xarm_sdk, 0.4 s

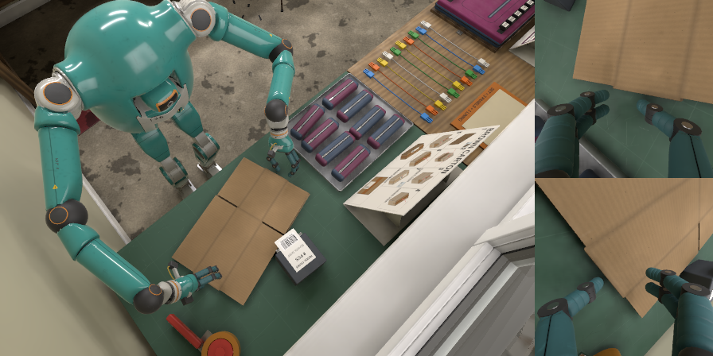R 659 -247 35, 11 52 -85, 15 83 53, 58, tips 0 -37 145, 12 38 146, -12 38 146. L 537 190 25, 45 -24 -86, -85 -41 -33, 37, tips 0 26 145, 12 -28 147, -12 -28 147. Base. Camera 864 -148 1096, -30 23 -93, 66 75 -2
right.set_servo_cartesian([659.1, -246.7, 35.3, 148.0, 0.6, 169.2])
right.set_gripper_position(392)
right.move_thumb(0.0, -37.3, 145.0)
right.move_index(11.5, 37.9, 146.4)
right.move_middle(-11.5, 37.9, 146.4)
left.set_servo_cartesian([536.8, 189.9, 25.1, -158.8, -22.8, -72.7])
left.set_gripper_position(252)
left.move_thumb(0.0, 26.3, 144.5)
left.move_index(11.5, -28.2, 146.9)
left.move_middle(-11.5, -28.2, 146.9)
base.move(0.0, 0.0, 0.0)

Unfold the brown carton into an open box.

right.set_servo_cartesian([656.1, -235.3, 42.4, 147.8, 0.5, 169.2])
right.set_gripper_position(414)
right.move_thumb(0.0, -40.4, 145.5)
right.move_index(11.5, 38.5, 146.4)
right.move_middle(-11.5, 38.5, 146.4)
left.set_servo_cartesian([540.5, 178.4, 25.8, -158.9, -24.8, -72.7])
left.set_gripper_position(295)
left.move_thumb(0.0, 32.0, 146.6)
left.move_index(11.5, -28.4, 147.0)
left.move_middle(-11.5, -28.4, 147.0)
base.move(-0.1, 0.0, 0.0)
